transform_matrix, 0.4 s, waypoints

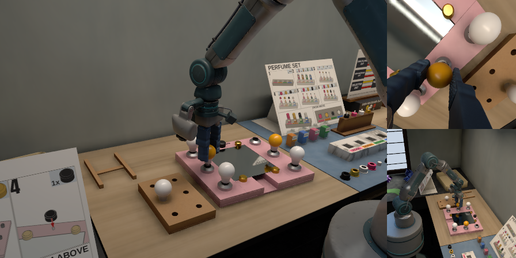R 518 193 85, -1 0 -100, -50 87 0, 42. Base. Camera -196 572 514, 83 -40 -39, -42 -91 4
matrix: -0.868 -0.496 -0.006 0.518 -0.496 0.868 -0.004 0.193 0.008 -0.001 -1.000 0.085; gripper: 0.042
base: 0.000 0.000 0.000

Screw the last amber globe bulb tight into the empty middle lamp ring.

matrix: -0.887 0.462 -0.001 0.539 0.462 0.887 0.004 0.194 0.003 0.003 -1.000 0.085; gripper: 0.032
